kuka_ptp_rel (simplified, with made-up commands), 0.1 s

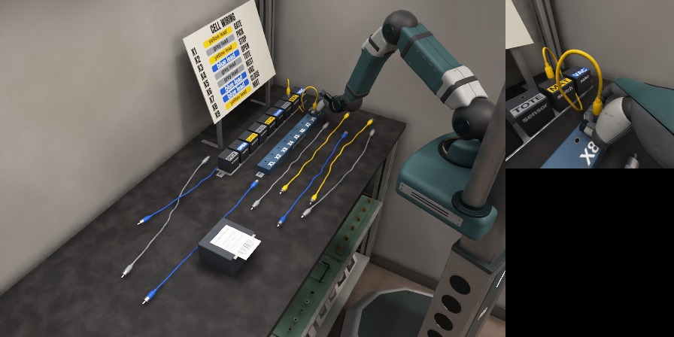R joints 10 61 100 -35 59, 709 -80 26, 55 42 -72, 59 -81 -2, 0, tips 21 45 104, 19 54 106, 6 45 62. Torso joints 730. Base. Camera -351 1096 1027, 59 -50 -63, -64 -77 0

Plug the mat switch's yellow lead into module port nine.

GRIP(0.1)
